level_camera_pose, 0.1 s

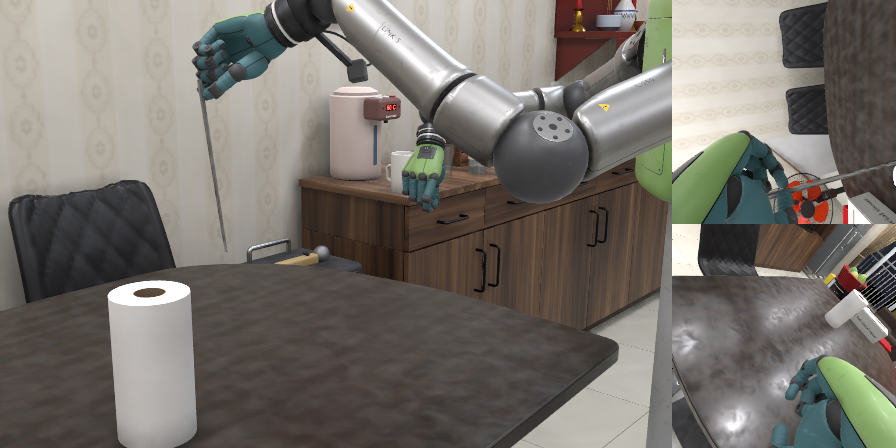R 189 355 1591, 0 100 -1, -33 -1 -95, 16, tips 17 25 106, 17 69 107, 6 43 74, -10 40 66, -21 39 59. L -177 82 1054, -73 60 -31, 40 1 -92, 0, tips 17 -36 107, 19 -53 108, 6 -44 70, -10 -41 62, -21 -40 56. Camera 522, 0 23 97, 100 0 0
R547589648500600499467499405016t500500500i500500500m500500500r500500500l500500500 L456521513427560469540501408000t500500500i500500500m500500500r500500500l500500500

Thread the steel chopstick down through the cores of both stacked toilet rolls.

Rt501500501r500500499l501500500 L450519505428561468541501409000t500498499i500502499r500500501l501500500
